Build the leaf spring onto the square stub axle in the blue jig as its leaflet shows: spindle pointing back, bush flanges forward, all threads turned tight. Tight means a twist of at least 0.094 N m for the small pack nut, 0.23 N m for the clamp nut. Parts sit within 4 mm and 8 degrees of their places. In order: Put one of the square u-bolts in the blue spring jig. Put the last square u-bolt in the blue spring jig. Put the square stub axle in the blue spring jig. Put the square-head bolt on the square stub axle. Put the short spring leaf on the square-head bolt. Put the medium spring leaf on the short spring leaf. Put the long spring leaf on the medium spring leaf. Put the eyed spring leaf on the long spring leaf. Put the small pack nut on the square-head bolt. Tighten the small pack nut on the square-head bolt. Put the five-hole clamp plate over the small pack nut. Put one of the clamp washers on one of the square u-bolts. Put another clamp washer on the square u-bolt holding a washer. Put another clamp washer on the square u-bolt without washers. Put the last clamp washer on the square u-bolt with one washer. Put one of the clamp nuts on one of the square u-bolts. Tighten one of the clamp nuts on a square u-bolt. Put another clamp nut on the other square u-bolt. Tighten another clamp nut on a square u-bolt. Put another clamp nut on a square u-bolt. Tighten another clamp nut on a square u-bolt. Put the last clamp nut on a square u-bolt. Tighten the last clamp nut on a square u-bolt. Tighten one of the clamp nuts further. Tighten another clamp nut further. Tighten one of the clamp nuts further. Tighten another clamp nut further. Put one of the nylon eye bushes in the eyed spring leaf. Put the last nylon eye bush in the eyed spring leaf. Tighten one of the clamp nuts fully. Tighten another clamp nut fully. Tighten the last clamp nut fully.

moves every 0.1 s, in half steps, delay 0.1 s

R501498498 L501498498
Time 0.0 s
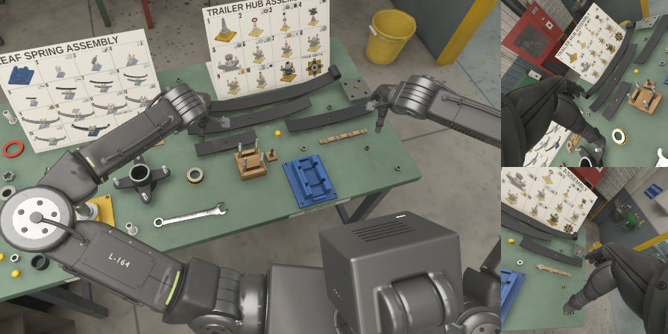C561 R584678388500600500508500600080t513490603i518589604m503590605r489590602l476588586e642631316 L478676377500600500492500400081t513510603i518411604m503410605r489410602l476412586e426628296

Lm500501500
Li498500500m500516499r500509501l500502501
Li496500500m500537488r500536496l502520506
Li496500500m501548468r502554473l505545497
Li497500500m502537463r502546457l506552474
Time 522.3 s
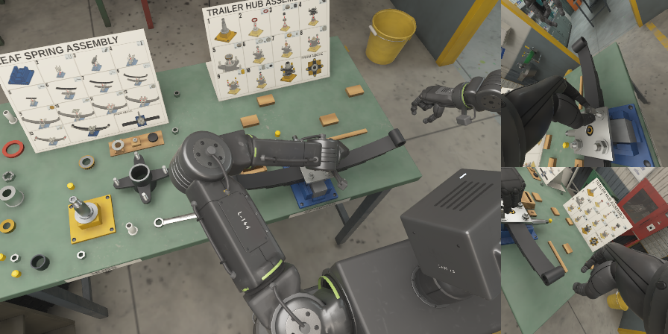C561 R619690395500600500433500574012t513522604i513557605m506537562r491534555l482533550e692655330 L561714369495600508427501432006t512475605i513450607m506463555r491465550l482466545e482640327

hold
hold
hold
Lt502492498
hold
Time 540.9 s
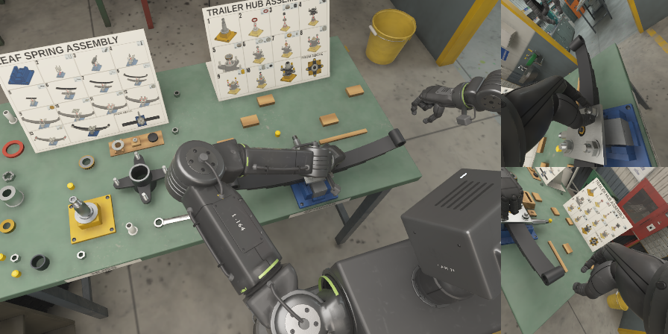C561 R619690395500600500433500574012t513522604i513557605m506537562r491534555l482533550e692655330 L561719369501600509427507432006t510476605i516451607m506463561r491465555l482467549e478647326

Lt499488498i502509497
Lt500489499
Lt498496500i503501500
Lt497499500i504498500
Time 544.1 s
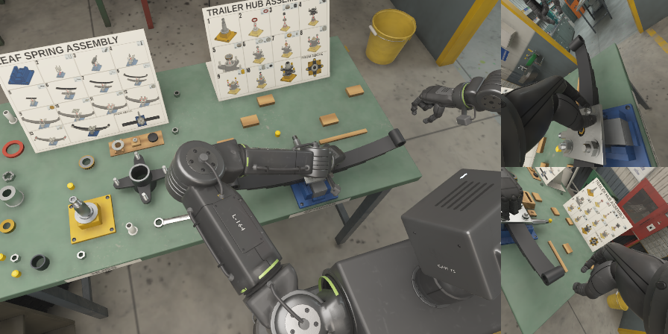C561 R619690395500600500433500574012t513522604i513557605m506537562r491534555l482533550e692655330 L561719369501600509427507432010t514478605i513448607m506463561r491465555l482467549e478647326

Lt498491499i501508498
hold
Lt497492498i502508498
Lt497491498i503508498
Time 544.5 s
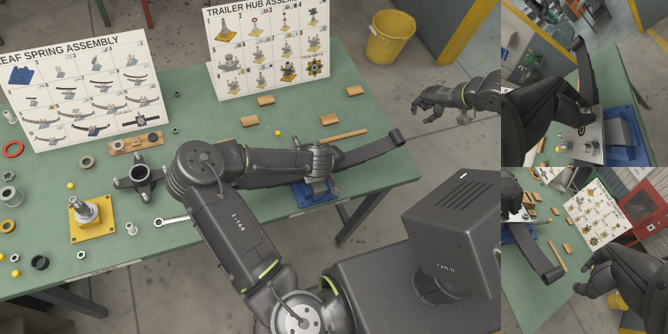C561 R619690395500600500433500574012t513522604i513557605m506537562r491534555l482533550e692655330 L561719369501600509427507432006t513475605i513450607m506463561r491465555l482467549e478647326

Lt497490498i504508497
Lt497490498i504509497
Lt497489498i503509497
Lt498489498i502509497
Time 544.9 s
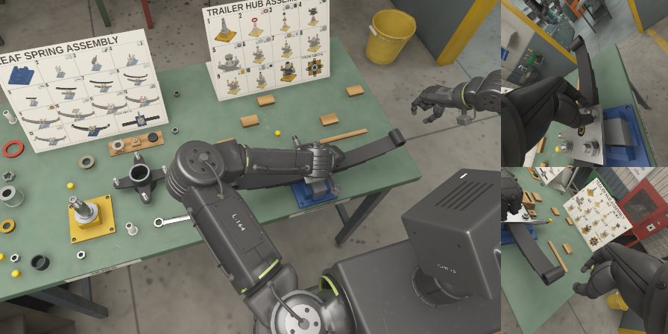C561 R619690395500600500433500574012t513522604i513557605m506537562r491534555l482533550e692655330 L561719369501600509427507432005t508475605i518452607m506463561r491465555l482467549e478647326

Lt500489499
Lt498497500i503500500
Lt496499500i504497500
Lt496501499i504496500
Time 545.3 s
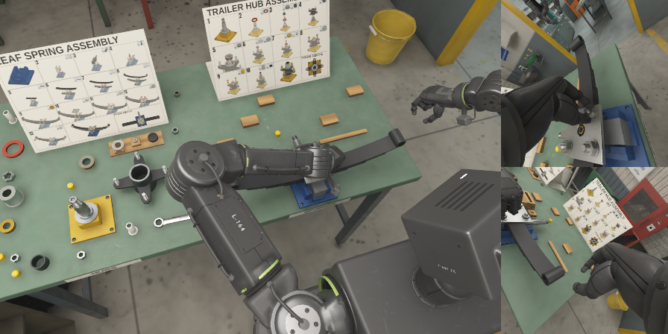C561 R619690395500600500433500574012t513522604i513557605m506537562r491534555l482533550e692655330 L561719369501600509427507432001t503473605i522454607m506463561r491465555l482467549e478648326

Lt499503500i501494500
Lt506506500i496492500
Lt512506500i491491500
Lt513505500i490494500
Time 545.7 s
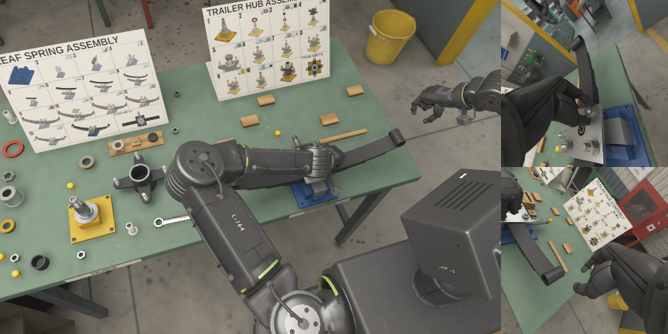C561 R619690395500600500433500574012t513522604i513557605m506537562r491534555l482533550e692655330 L561719369501600509427507432007t504476605i521450607m506463561r491465555l482467549e478647326

Lt508500499i493499499
Lt504495499i497506499
Lt501490498i500510498
Lt498490499i501510499
